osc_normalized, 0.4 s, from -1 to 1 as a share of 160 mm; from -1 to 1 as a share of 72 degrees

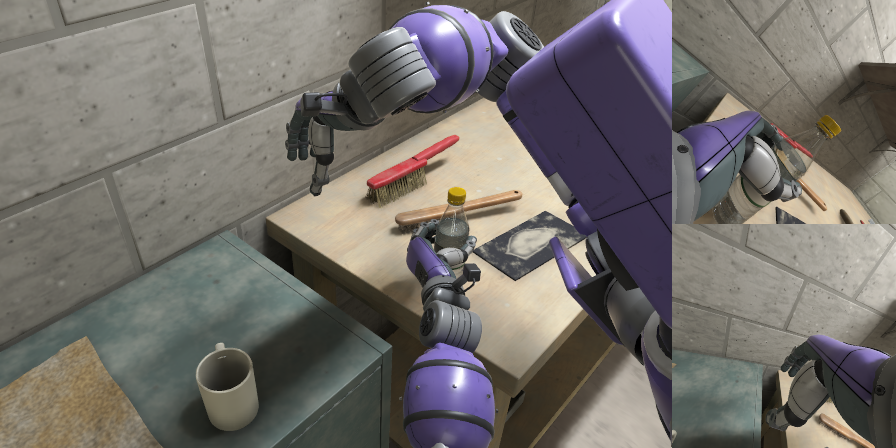R 494 -272 1202, 26 -5 -96, 44 -89 16, 60, tips 15 9 124, 21 84 125, 4 85 125, -13 85 122. L 270 -410 989, -56 -82 -10, -82 56 -6, 44, tips 16 -13 124, 21 -73 125, 4 -73 125, -12 -74 122. Camera 395 368 1585, 8 -80 -59, -100 -7 -4

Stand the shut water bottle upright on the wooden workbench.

[0.000, 0.000, 0.000, 0.000, 0.000, 0.000, -0.26, 0.000, 0.000, 0.000, 0.000, 0.000, 0.000, 0.000, 0.000, 0.000, 0.000, 0.000, 0.000, 0.004, 0.003, -0.002, -0.001, -0.002, 0.028, -0.04, -0.004, 0.071, 0.007, 0.001, -0.044, 0.006, 0.000, -0.030, 0.006, 0.000, -0.034, 0.001]
